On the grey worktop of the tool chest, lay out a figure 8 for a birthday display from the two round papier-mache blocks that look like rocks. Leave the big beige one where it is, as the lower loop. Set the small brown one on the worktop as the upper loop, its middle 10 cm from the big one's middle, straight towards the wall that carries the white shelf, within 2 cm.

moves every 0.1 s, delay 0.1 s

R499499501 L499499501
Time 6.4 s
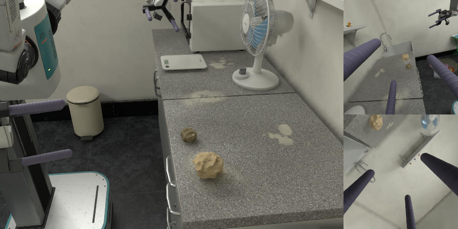C534 R443588376592507539461505592116e405513416 L494581533520507402402508480116e401542642

R502502506497499500500
R507506514493497500500e510500509
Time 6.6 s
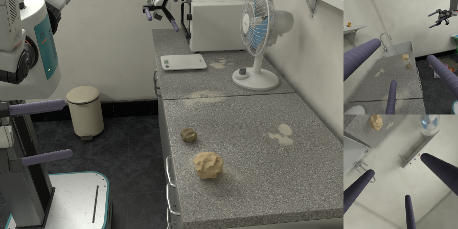C534 R444588377592508539460506591116e406513417 L494581534520507402402508480116e401542642

R514510523489496500500e514499515
R519514531486494501500e518499522
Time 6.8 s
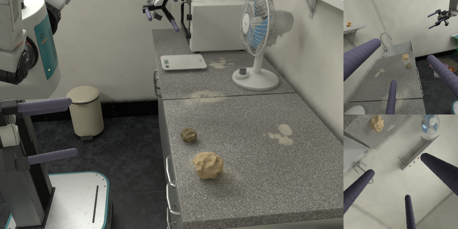C534 R446590380591510541458511590116e407513418 L494581533520507402402508480116e401542642

R522517535484493501500e526501528
R522518535483493501500e532505532
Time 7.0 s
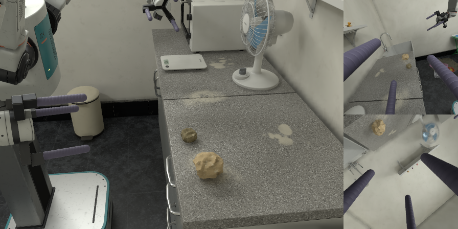C534 R451593387589515544454521586116e411512423 L494581533520507402402508480116e401542642

R522518534483493501500e530506535
R522518534483492501495
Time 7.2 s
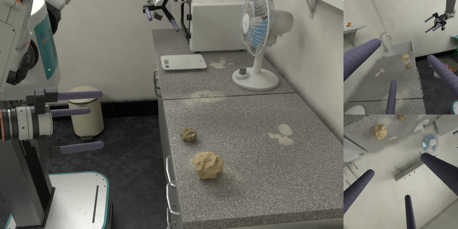C534 R456598395586522546449532580116e418513430 L494581534520507402402508480116e401542642

R521518533483492501500e526508540
R522519533483493501491e523509542
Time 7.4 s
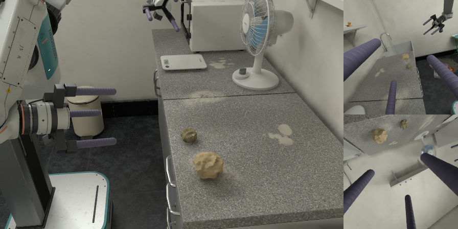C534 R462602403583529548444542572116e424515438 L494581534520507402402508480116e401542642

R522519533483493501500e524513547
R522519532483493501496e519513548
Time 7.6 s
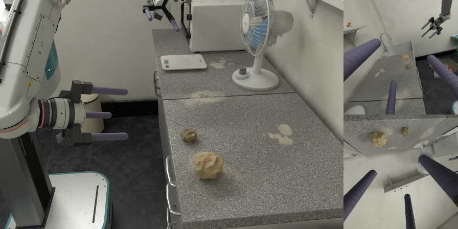C534 R467607410580536548440550563107e429517447 L494581534520507402402508480116e401542642

R522519531483493501500e511512546
R522520531484493500495e504508544 L498499500
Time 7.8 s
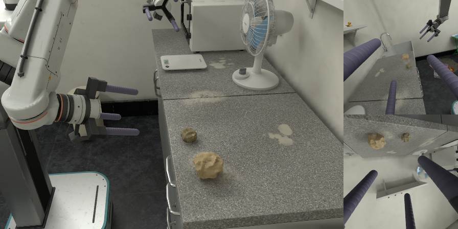C534 R473612419576544547436559549103e434521463 L494581534520507402402508480116e401542642

R522520530484494500500e497505540
R522520528483494501500e492502538
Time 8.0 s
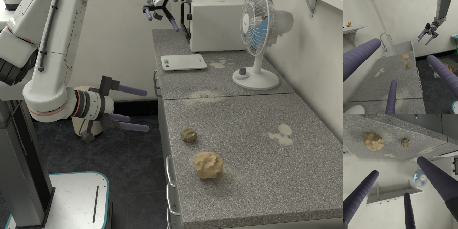C534 R478616424575548546434563541098e434522467 L494581534520507402402508480116e401542642

R516515520487495501500e489497523
R506506508e487491501
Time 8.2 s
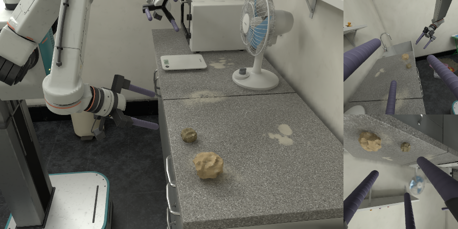C534 R482620430572555543432567530098e432522475 L494581534520507402402508480116e401542642

R500500500e486486488
Re486485484
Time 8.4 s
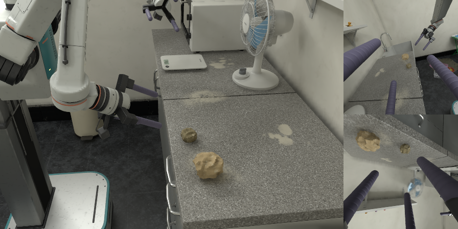C534 R483621432572556542431567527098e429520476 L494581534520507402402508480116e401542642

Re485486483
Re485487482
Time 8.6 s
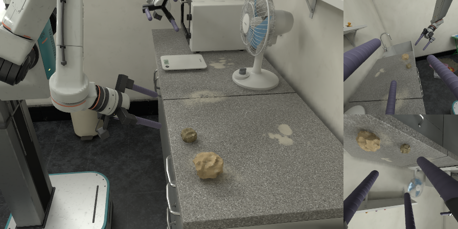C534 R483621431572555542432567528098e426516472 L493581534520507402402508480116e401542642

Re484487481
R500500501499499500496e486489484
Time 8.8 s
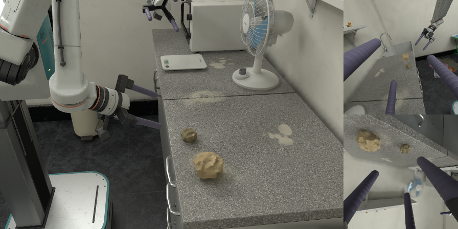C534 R483621431572555542432567528098e422513468 L494581534520507402402508480116e401542642

R509508510493497500500e497499505
R519517521487495500491e507508528
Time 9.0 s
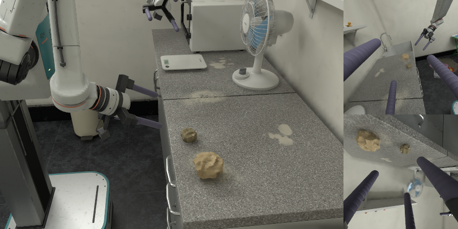C534 R484622432571556542431568526098e419511464 L493581534520507402402508480116e401542642

R524522527483494501500e513515540
R524524528483493501497e509513534
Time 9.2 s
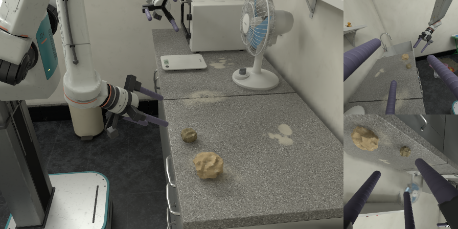C534 R489627437569561538430570515089e420512469 L493581533520507402402508480116e401542642

R524526525483493501500e505509520
R523526521483493500500e504507511
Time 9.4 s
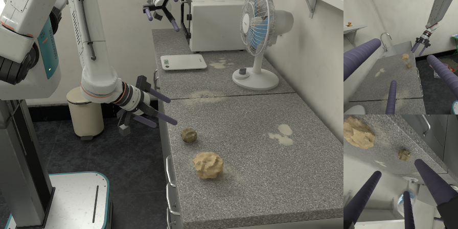C534 R495633444566567534429570501086e422515477 L494582534520507402402507480116e401542642

R520523516485494500500e507506506
R518521512488495500500e509506502
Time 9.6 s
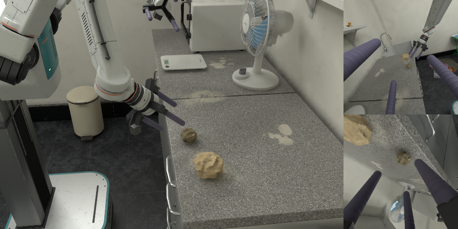C534 R500639448565571529429569488086e423517480 L494581534520507402402508480116e401542642

R514517508491496501500e509505497
R510513504493497500500e507504495
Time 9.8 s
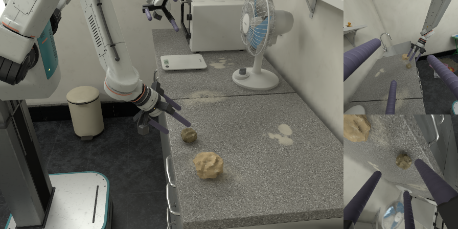C534 R504643451563573525429568480086e425518480 L493581534520507402402508480116e401542642

R504506501496499500500e505502497
R500501500499500500500e503501499
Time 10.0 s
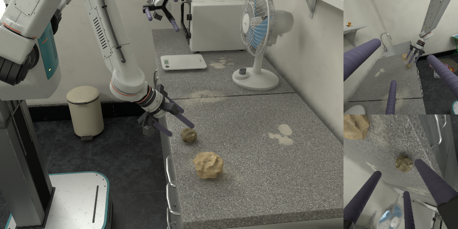C534 R506646452563575523430566475086e426518479 L494581534520507402402508480116e401542642

hold
hold
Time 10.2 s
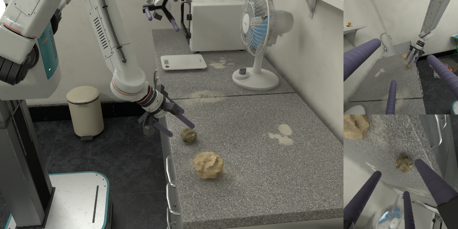C534 R506646452563575522429566475086e426518479 L494581534520507402402508480116e401542642

R499500499
hold
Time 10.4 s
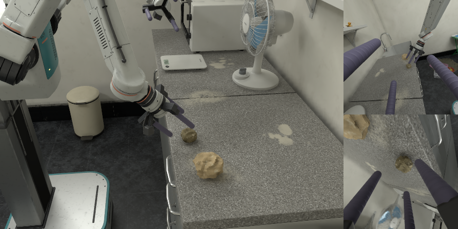C534 R506646452563575522429566475086e426518479 L493581534520507402402508480116e401542642

R500503499500500501500e504502497
R503511500499500503500e508503490
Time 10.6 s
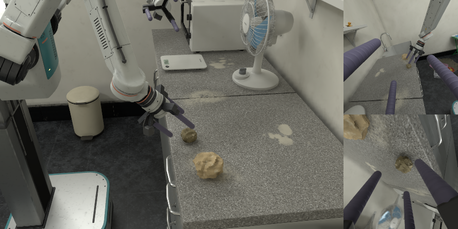C534 R506646452562575522429566475086e427519478 L494581534520507402402508480116e401542642

R507518502498500504500e514507488
R510522502498500505500
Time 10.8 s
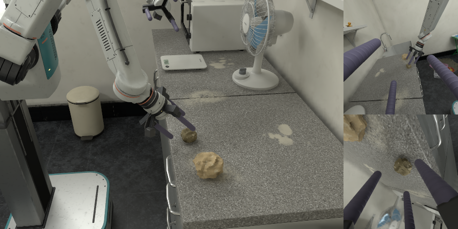C534 R507649452560577521428564474086e428519477 L493581534520507402402508480116e401542642

R510520502498500505476
R508516502499500503500
